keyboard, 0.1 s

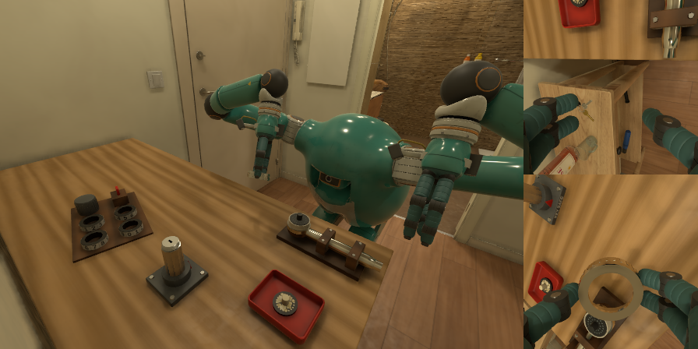R -1 287 562, -16 89 -42, 6 44 90, 52, tips 0 -36 145, 12 33 146, -12 33 146. L 266 254 302, -23 90 -37, 63 43 65, 59, tips 0 38 146, 12 -38 146, -12 -38 147. Base. Camera 430, 1 46 89, 100 -2 0

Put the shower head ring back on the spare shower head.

R> d16 f1 s14 i3 q2 l1 x15
